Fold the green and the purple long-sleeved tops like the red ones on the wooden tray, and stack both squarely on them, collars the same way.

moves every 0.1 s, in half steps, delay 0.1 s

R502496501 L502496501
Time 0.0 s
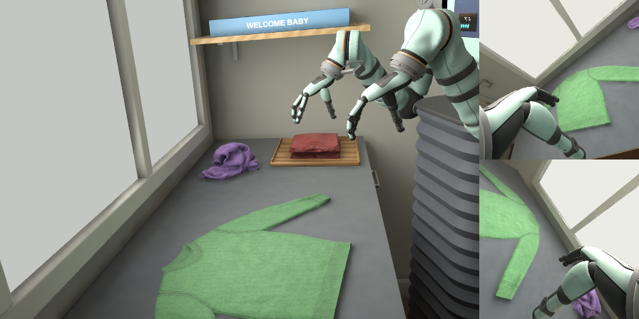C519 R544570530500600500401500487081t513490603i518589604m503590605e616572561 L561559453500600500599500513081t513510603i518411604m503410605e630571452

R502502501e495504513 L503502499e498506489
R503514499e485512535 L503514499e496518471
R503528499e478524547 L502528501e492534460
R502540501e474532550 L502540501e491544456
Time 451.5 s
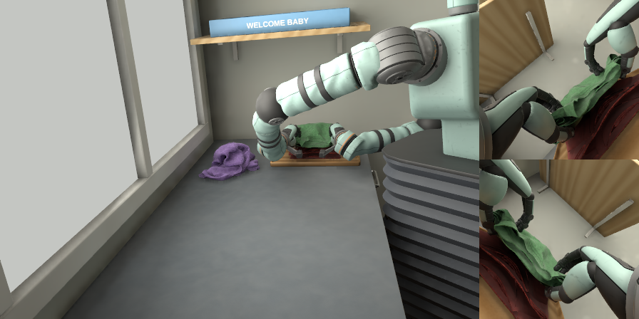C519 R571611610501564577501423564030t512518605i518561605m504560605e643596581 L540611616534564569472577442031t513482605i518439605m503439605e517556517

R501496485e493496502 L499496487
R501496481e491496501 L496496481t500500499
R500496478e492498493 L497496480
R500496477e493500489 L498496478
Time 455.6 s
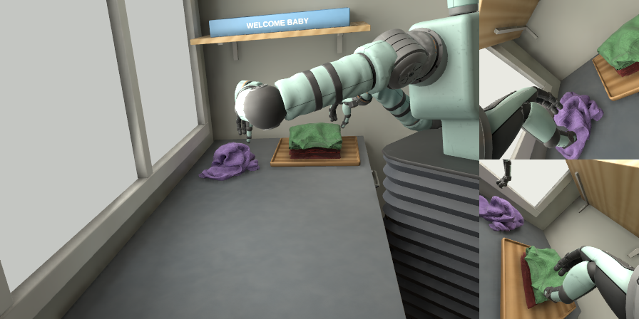C519 R571589589484595526451469581032t512518605i518562605m504561605e646596585 L495591575494598520529521407044t513489604i518432605m503432605e510546471

R506486502485482490500e491496501 L450512509488480498500
R506486502485482488500e491496501 L452524509491480496500
R506488500487484489500 L460526510493482497500
R506490500490486492500 L467524509494486498500
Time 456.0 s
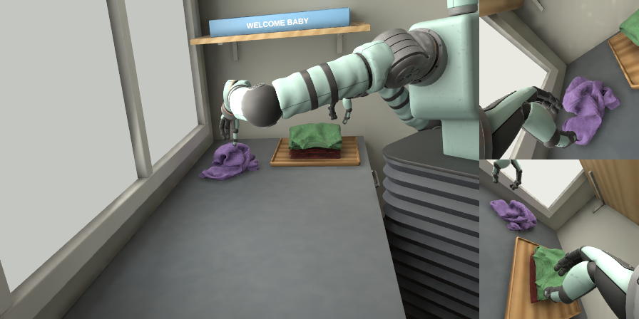C519 R572586589489599513437483576032t512518605i518562605m504561605e644596584 L483594576495599511544512411044t513489604i518432605m503432605e509547478

R504494500493490495500 L477518504497492501500
R504494500497494497500e495496507 L489508502499496502500
R504494500499498497500 L496502500
R503496499 L502498501500498500500
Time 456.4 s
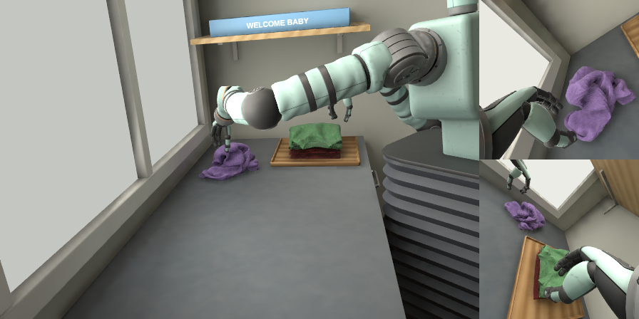C519 R573585589494600507431491572032t512518605i518562605m504561605e643596583 L477599578496600508551509414044t513489604i518432605m503432605e509550483

hold
hold
L501502503498496499500t500497500i500502500m500502500
L502510507496492499500t500496500m500501500
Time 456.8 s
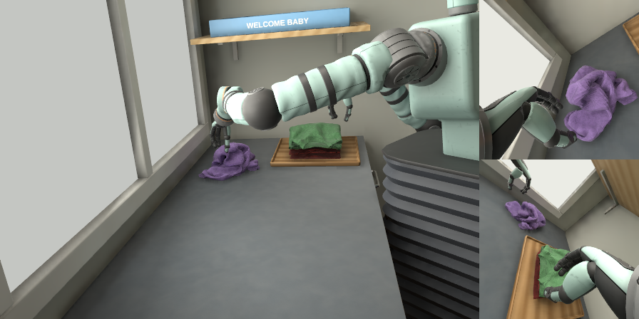C519 R573585588494600506431491572032t512518605i518562605m504561605e643595583 L477599578496600508552509415044t513489604i518432605m503432605e509550483

L503520510494488498500t501487499i500508500m500504500
L502528511493484495500t500497500i500502500m500501500
L499532513493484495500t501489498i500507499m500505499
L500534511494486498500t499505501i500498500m500501500
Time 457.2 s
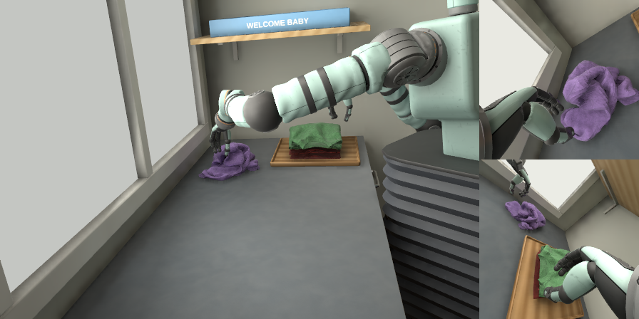C519 R573585589494600506431491572032t512518605i518562605m504561605e643595583 L476604580498600503559504420032t513481604i518437605m503435605e510553488

L502534507496490499500
L502534505498494499500m500498501
L501534503
L502534501
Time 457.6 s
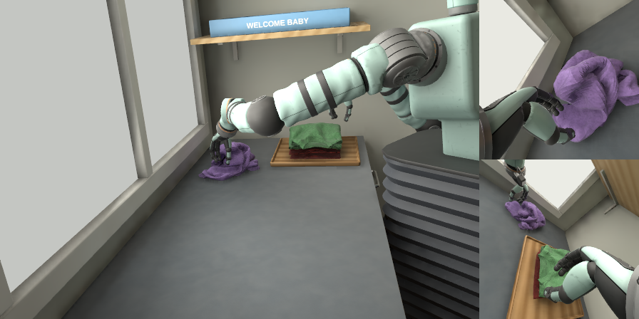C519 R573585589494600506431491572032t512518605i518562605m504561605e643595583 L476613582500600500566500424036t512485605i518436605m503436605e511557493

L502532501
L502532501500500500500
L503524499
L503514499
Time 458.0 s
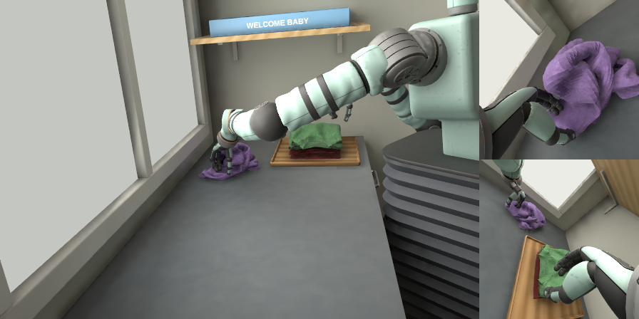C519 R573585589494600506431491572032t512518605i518562605m504561605e643595583 L476621582500600500566500425038t512486605i518436605m503435605e513561495

L503504499
L503500499
hold
hold
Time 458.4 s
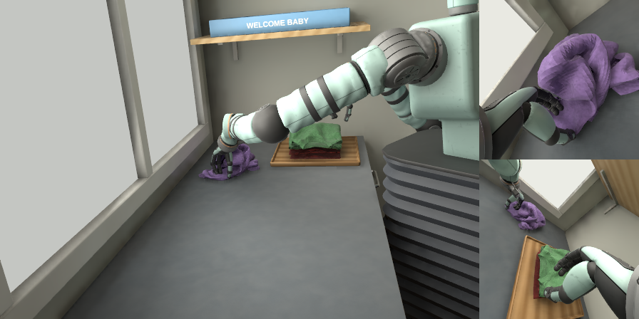C519 R573585589494600506431491572032t512518605i518562605m504561605e643595583 L476623582500600500566500425038t512486605i518436605m503435605e514562495

hold
Lt500496500i500502501m500503500
Lt500493500i500504500m500505500
Li500505500m500505500
Lt500494500i500506500m500505500
Lt500495500i500505500m500505500
Lt500495500i500505500m500505500
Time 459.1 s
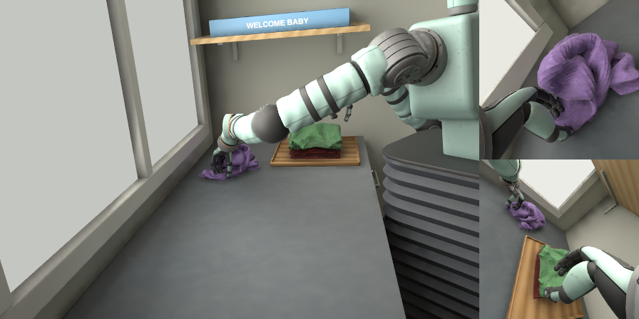C519 R573585589494600506431491572032t512518605i518562605m504561605e643595583 L476623582500600500566500425026t512479605i518440605m503440605e514562495

Lt500496500i500506500m500505500
Lt500495500i500505500m500505500
Lt500495500i500505500m500505500
Lt500495500i500506500m500505500
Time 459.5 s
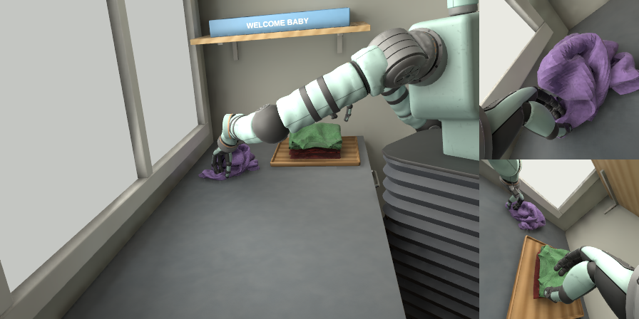C519 R573585589494600506431491572032t512518605i518562605m504561605e643595583 L476623582500600500566500425015t512474605i518447606m504446605e514562495

Lt500495500i500506500m500505500
Lt500494500i500506500m500505500
Lt500494500i500506500m500505500
Lt500494500i500507499m500506500
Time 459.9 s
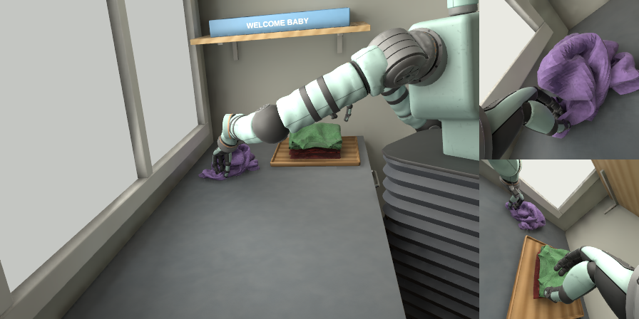C519 R573585589494600506431491572032t512518605i518562605m504561605e643595583 L476623582500600500566500425004t512468605i518453606m504451606e514562495

Lt500493499i500507498m500506499
Lt500492499i500507498m500506500
Lt501495499i500503499m500507499
Lm500505499
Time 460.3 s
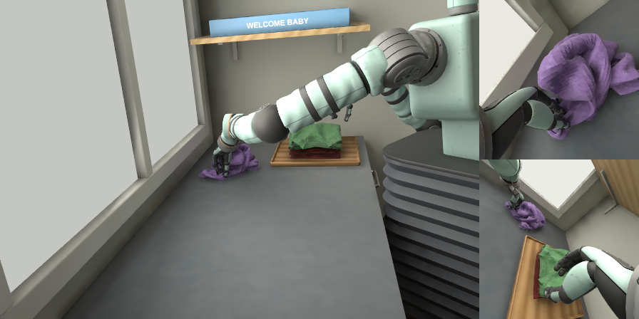C519 R573585589494600506431491572032t512518605i518562605m504561605e643595583 L476623582500600500566500425000t512467606i518456606m503455606e514562495

Lt502483495i498510496m501507497
Lt503473490i498515493m501509495
Lt504466485i497520490m501512493
hold
hold
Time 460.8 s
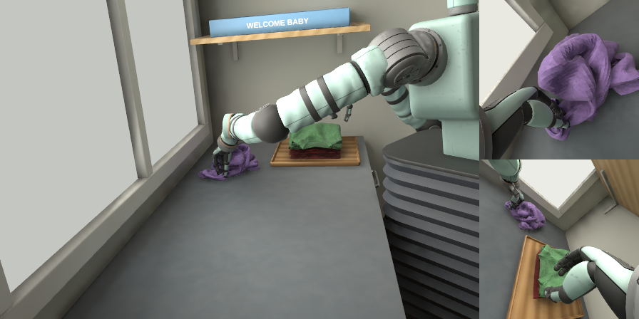C519 R573585588494600506431491572032t512518605i518562605m504561605e643595583 L476623582500600500566500425000t512467606i518456606m504457607e514562495

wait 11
L505488498
L507478494
L505470491
L505466491
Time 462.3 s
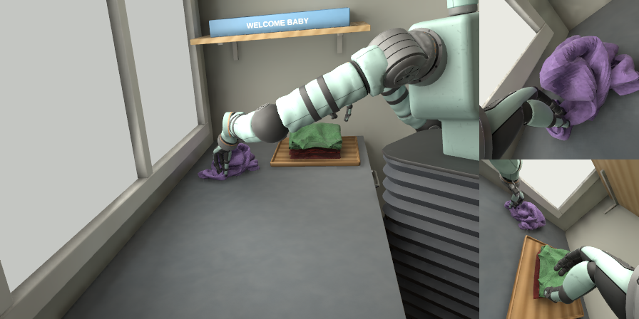C519 R573585589494600506431491572032t512518605i518562605m504561605e643596583 L476621581500600500566500425000t513467606i519456606m504457607e513561494

L506464489
L507464492
L505468493
L507476494
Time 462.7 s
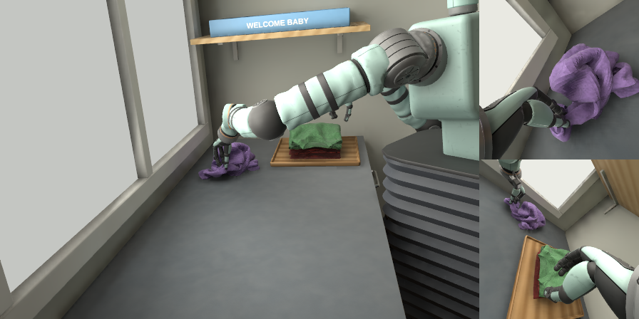C519 R573585588494600506431491572032t512518605i518562605m504561605e643596583 L477614579500600500566500425000t513467606i519456606m504457607e512558491

L504486495
L503492499
hold
hold
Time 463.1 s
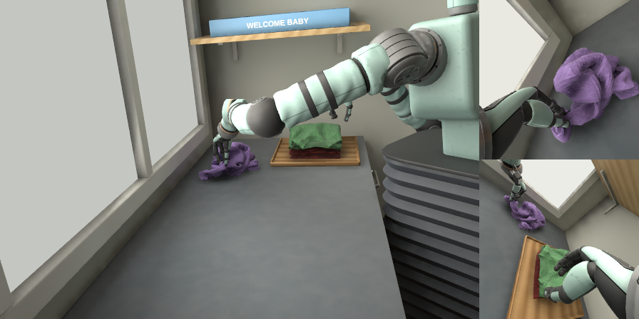C519 R573585589494600506431491572032t512518605i518562605m504561605e643595583 L477612578500600500566500425000t513467606i519456606m504457607e511556489

L505490498
L506482496501500503500
L505468491503500503500
L506456489505502504500
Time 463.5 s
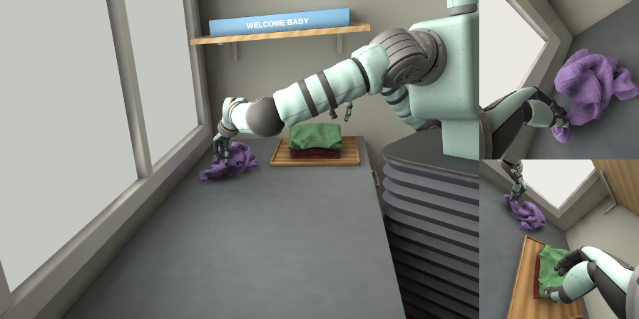C519 R573585589494600506431491572032t512518605i518562605m504561605e643595583 L477610578499600500566501425000t513467606i519456606m504457607e511556489

L509442486509504505500
L510432485510504508500
L511428483510502508500
L511430483510502508500
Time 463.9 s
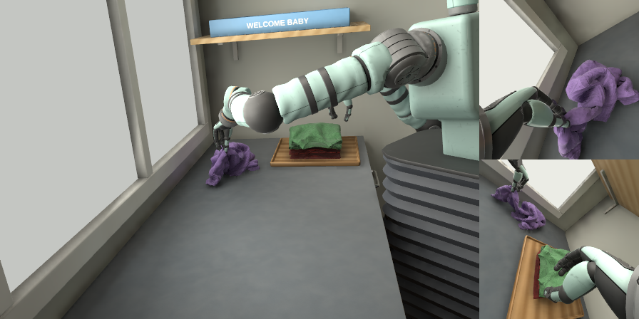C519 R573585588494600506431491572032t512518605i518562605m504561605e643596583 L478598575495600506564508424000t513467606i519456606m504457607e509551482

L511428483510504508500
L513428483510506508500
L513428483512506509500
L513428483514506509500
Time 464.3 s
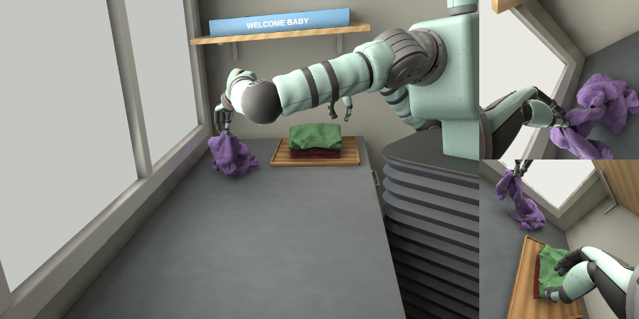C519 R573585589494600506431491572032t512518605i518562605m504561605e643595583 L480583572489598514561518423000t513467606i519456606m504457607e509543474

L513430483514506509500
L513428483514506509500
L512428485514506509500
L513428488514506509500
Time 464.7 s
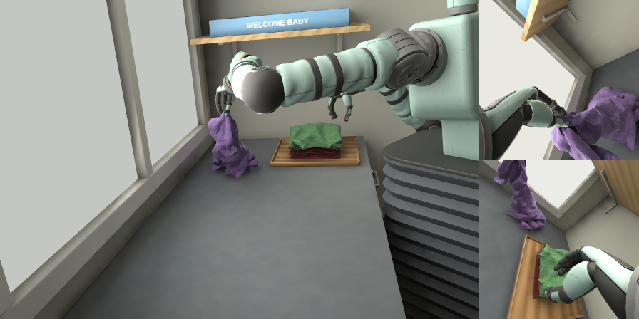C519 R573585588494600506431491572032t512518605i518562605m504561605e643595583 L482568569482595525556530423000t513467606i519456606m504457607e509536466

L514428490514506509500
L514428490515506510500
L514428490515506510500
L516430491515506510500
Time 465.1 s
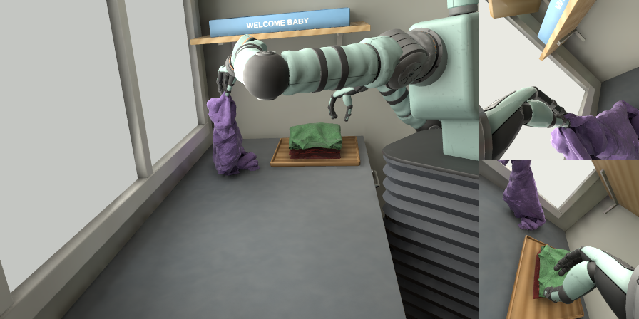C519 R573585589494600506431491572032t512518605i518562605m504561605e643595583 L484552567476590536549543424000t513467606i519456606m504457607e511528459

L515430493516506508500e514462475
L513430494516506508500
L513440494514506508500
L512452496512504507500
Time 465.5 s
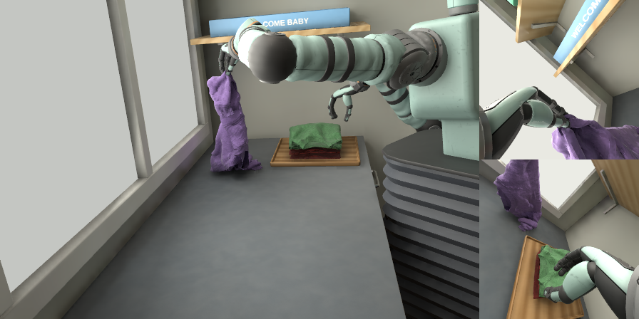C519 R573585588494600506431491572032t512518605i518562605m504561605e643595583 L487537565472584547543555428000t513467606i519456606m504457607e515519454

L508464497509502505500
L505478498505502504500
L504488500
hold
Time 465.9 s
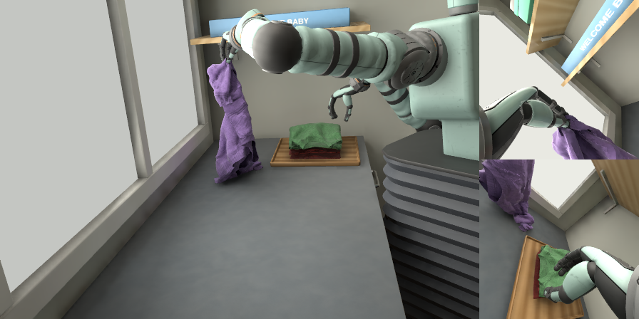C519 R573585589494600506431491572032t512518605i518562605m504561605e643595583 L488529565470579553539561431000t513467606i519457606m504457607e516515452

hold
hold
hold
hold
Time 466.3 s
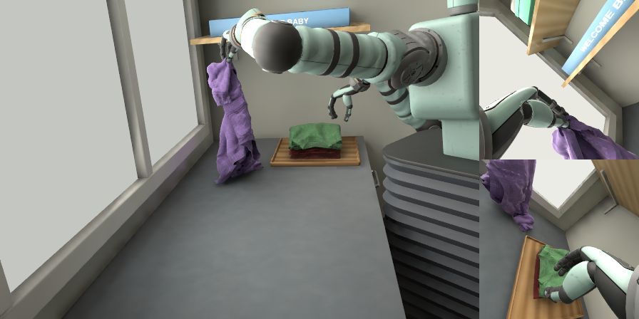C519 R573585589494600506431491572032t512518605i518562605m504561605e643595583 L488529565470579554538561431000t513467606i519457606m504457607e516515452

hold
hold
hold
hold
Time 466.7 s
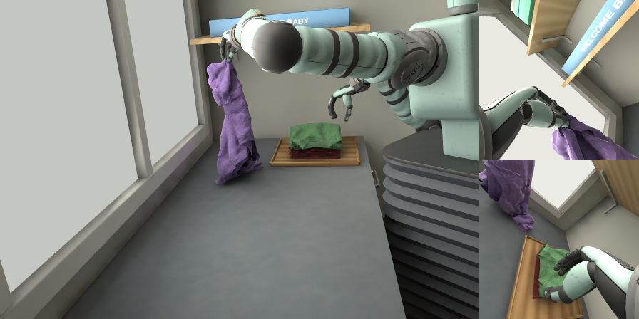C519 R573585589494600506431491572032t512518605i518562605m504561605e643595583 L488529565470579554538561431000t513467606i519457606m504457607e516515452

hold
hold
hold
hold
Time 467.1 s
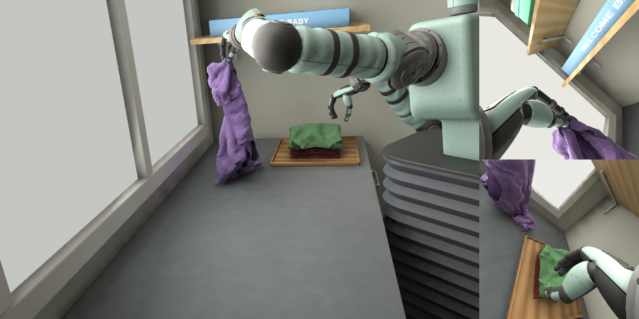C519 R573585589494600506431491572032t512518605i518562605m504561605e643595583 L488529565470579554538561431000t513467606i519457606m504457607e516515452

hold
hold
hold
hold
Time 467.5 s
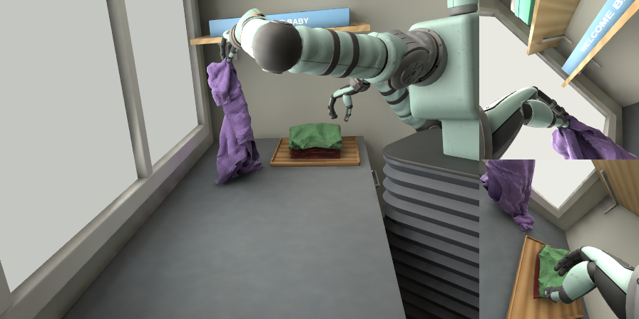C519 R573585589494600506431491572032t512518605i518562605m504561605e643595583 L488529565470579554538561431000t513467606i519457606m504457607e516515452

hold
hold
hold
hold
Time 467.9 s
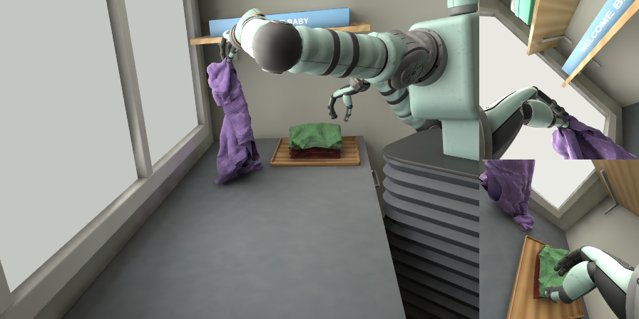C519 R573585589494600506431491572032t512518605i518562605m504561605e643595583 L488529565470579554538561431000t513467606i519457606m504457607e516515452

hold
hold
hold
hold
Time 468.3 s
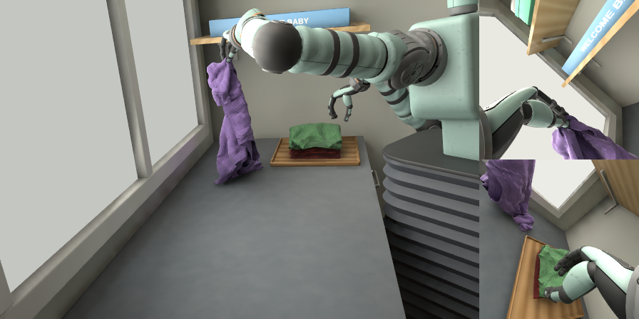C519 R573585589494600506431491572032t512518605i518562605m504561605e643595583 L488529565470579554538561431000t513467606i519457606m504457607e516515452

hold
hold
B499500503
B497501512
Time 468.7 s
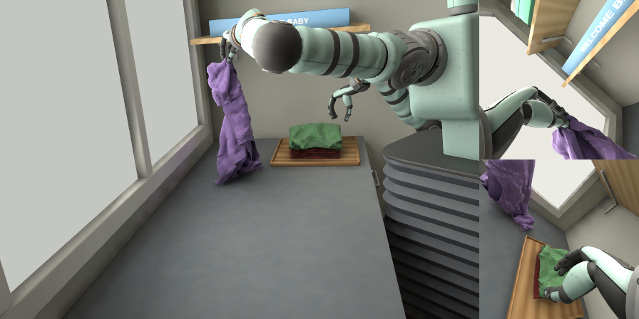C519 R572585588494600506431491572032t512518605i518562605m504561605e643595583 L488529565470579554538561431000t513467606i519457606m504457607e516515452

B494502524
B490503536
B487504547
B485505556
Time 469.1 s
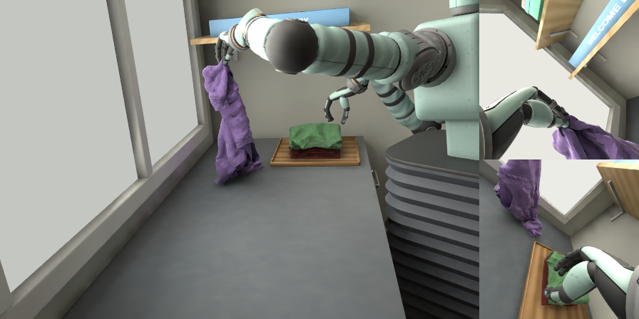C519 R567585580494600506425491565032t512518605i518562605m504561605e639596580 L485529549465579551544561435000t513467606i519457606m504457607e522515441

B483505563
B481506569
B480506573
B480506575
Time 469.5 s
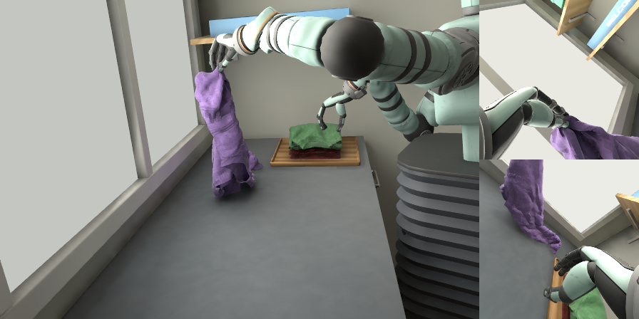C519 R559585557493600504413491549032t512518605i518562605m504561605e629596572 L485529510456579543556561445000t512467606i519457606m504457607e541515413

B480505575
B480505573
B481505569
B483505563
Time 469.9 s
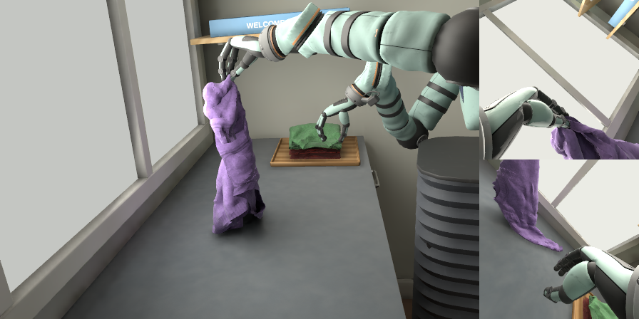C519 R555585529492600503404491528032t512518605i518562605m504561605e620596561 L494529467447579532567562459000t512467606i519457606m504457607e570515386

B486505554
B488504545
B491503535
B494502523
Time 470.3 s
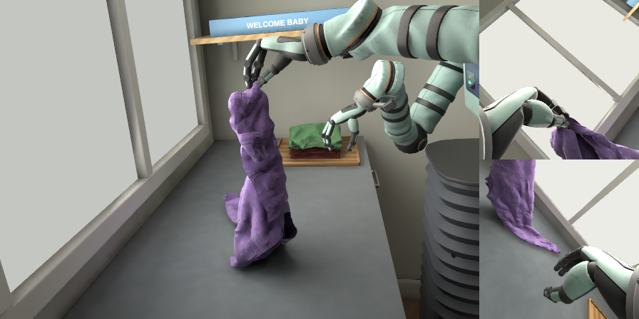C519 R556585510491600502401491512032t512518605i518562605m504561605e615595551 L505529439443579523573562470000t512467606i519457606m504457607e596515370

B497501511
hold
hold
hold
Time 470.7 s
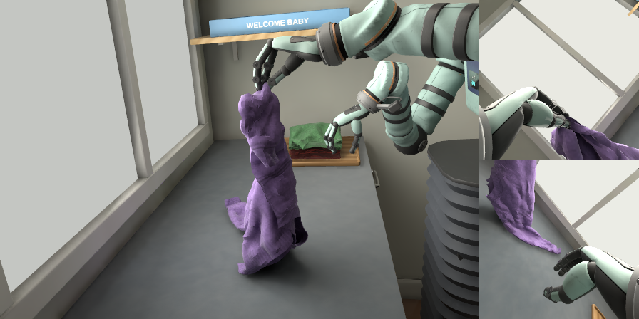C519 R557585507491600501401491509032t512518605i518562605m504561605e614595548 L508529434442579521574561473000t512467606i519457606m504457607e603515366

hold
hold
hold
hold
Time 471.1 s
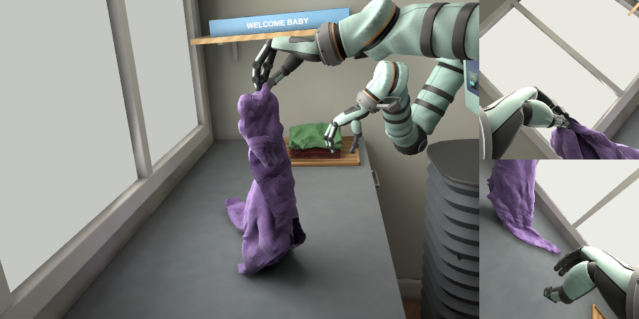C519 R557585507491600501401491509032t512518605i518562605m504561605e614595548 L508529434442579521574562473000t512467606i519457606m504457607e603515366

hold
hold
hold
hold
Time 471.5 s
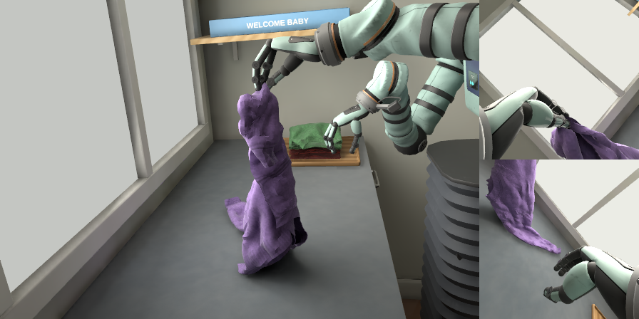C519 R557585507491600501401491509032t512518605i518562605m504561605e614595548 L508529434442579521574561473000t512467606i519457606m504457607e603515366

hold
hold
hold
hold
hold
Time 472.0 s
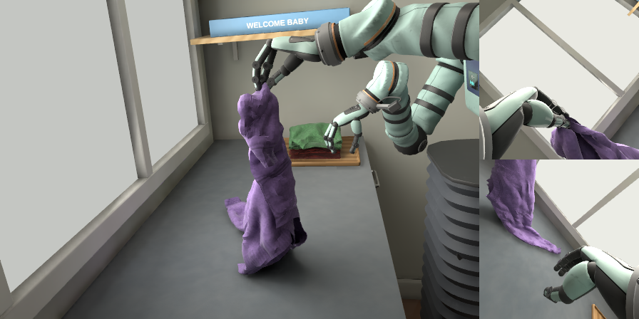C519 R557585507491600501401491509032t512518605i518562605m504561605e614595548 L508529434442579521574561473000t512467606i519457606m504457607e603515366

hold
R499498497500498500500 L503498499
R493502491500496500500 L503498497
R486506482500492500500 L500500494499498497500
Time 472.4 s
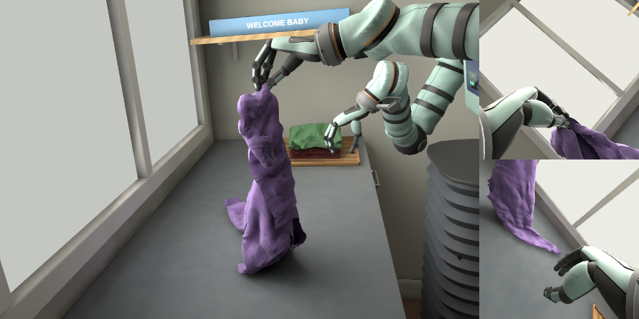C519 R557585506491600501401491509032t512518605i518562605m504561605e614595548 L508529434442579521574562473000t512467606i519457606m504457607e603515366

R478508474500486500500 L500504489499496497500
R472512468498484499500 L499508485499496497500
R469516463499484497500e449462534 L498508482499496497500
R468516460499482497500e437448542 L499508480499496497500
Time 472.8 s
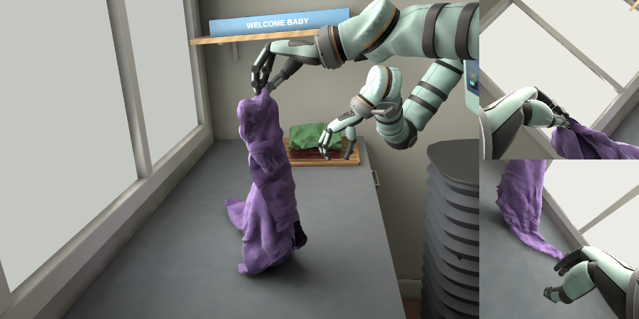C519 R551588500492600501400492500032t512518605i518562605m504561605e607591552 L507531431443580519576560474000t512467606i519457606m504457607e604514366

R467516462498482499500e436440540 L499510480500496496500
R467516462498484499500e442436529 L499512480500496496500
R467516462499486497500e453446510 L499512480497494497500
R467516462499486497500e469462492 L500512478497494497500
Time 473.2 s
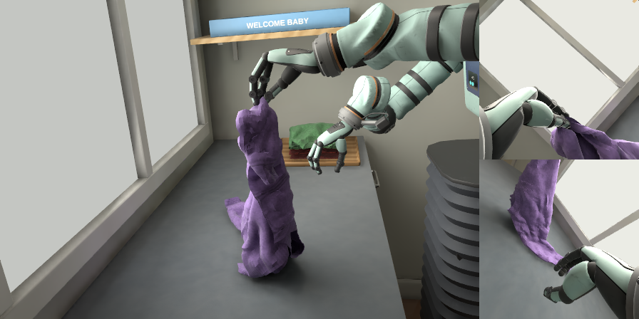C519 R544593491493600500401493487032t512518605i518562605m504561605e594579559 L506534426445582518578558476000t512467606i519457606m504457607e606512366

R468516460497486497500 L500514478500496496500
R468516460498488499500 L500514478500496496500
R467518462498488499500 L500516478499494497500
R468518460499488497500 L500516478499494497500
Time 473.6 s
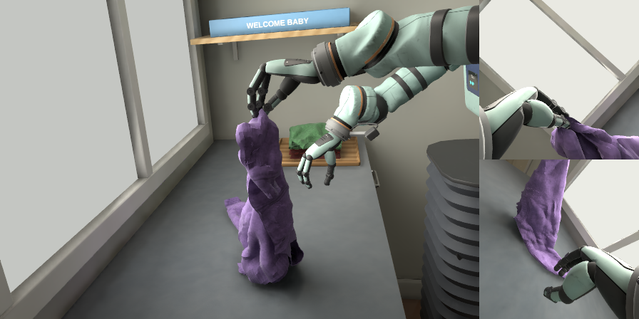C519 R536597482496600500403496478032t512518605i518562605m504561605e589573555 L505538421447584515581555478000t512467606i519457606m504457607e607510366

R468518460499488497500 L498518478498494495500
R468518460499488497500 L498520476498494495500
R469520463501490498500 L500520477499496497500
R472518466500492500500e485466460 L500518478499496497500
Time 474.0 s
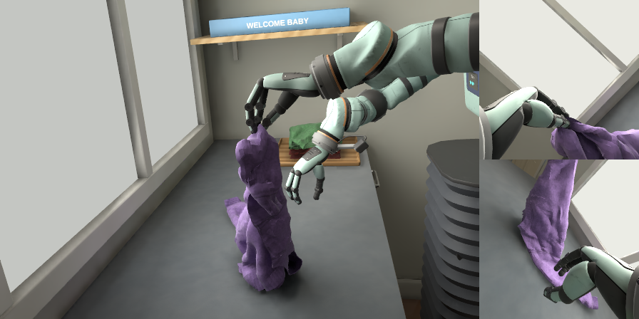C519 R529602473499600500405499469032t512518605i518562605m504561605e586568547 L504543416449585511583552481000t512467606i519457606m504457607e608510366

R477514470498494499500e482460468 L500514483499496497500
R484508479498496499500e487468473 L502510490499496497500
R492504488500496500500e493480480 L502506494
R498500495
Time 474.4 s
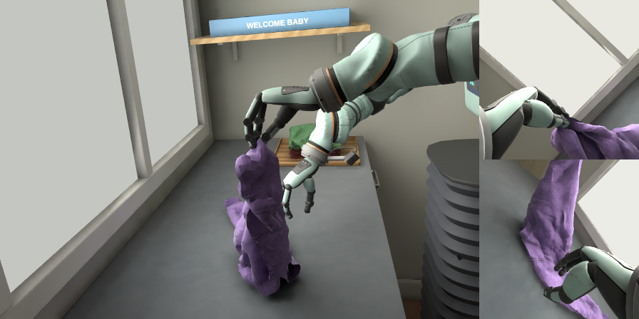C519 R523606467500600500406500465032t512518605i518562605m504561605e583561540 L503547411451587509585550483000t512467606i519457606m504457607e608511366

L504496500
hold
hold
hold
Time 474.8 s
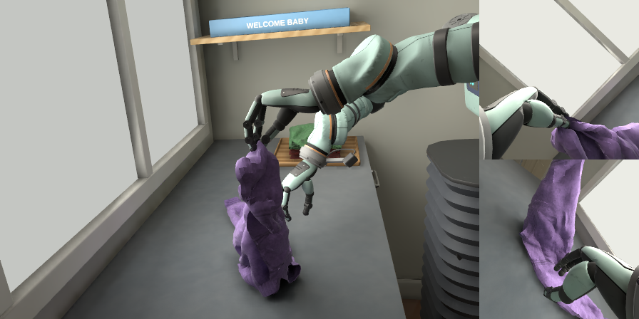C519 R522607466500600500407500464032t512518605i518562605m504561605e582560539 L503548411451587509585550484000t512467606i519457606m504457607e608511366

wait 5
R503496503 L505496504
R504496506 L506496507 B500502500
R505496510 L507496509 B501504500
R506496513 L509496510 B501506500
R508498514 L508498514 B501508500
